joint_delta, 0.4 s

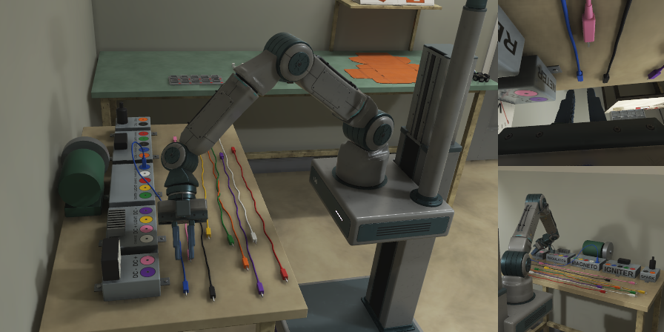R joints -18 47 -4 90 67 51 60, 620 309 863, 4 72 -69, -100 5 0, 19. Torso joints 459. Base. Camera 715 1209 1580, -22 -85 -48, -97 22 5

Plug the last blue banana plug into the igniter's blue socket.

R486549518474521466485500
